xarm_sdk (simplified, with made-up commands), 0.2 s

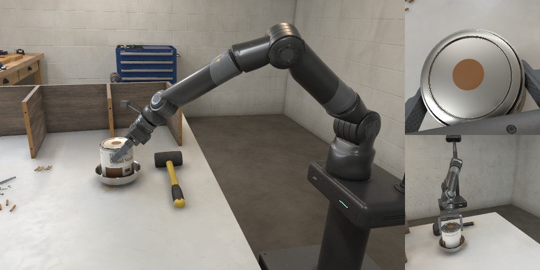R 853 -104 106, 69 -9 -72, -13 -99 0, 110. Camera 786 919 535, -20 -92 -35, -98 20 3
arm.set_servo_cartesian([853.2, -103.8, 106.5, -179.8, -44.0, -7.4])
arm.set_gripper_position(850)

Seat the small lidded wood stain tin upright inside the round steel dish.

arm.set_servo_cartesian([834.5, -101.3, 127.2, -179.9, -44.0, -7.4])
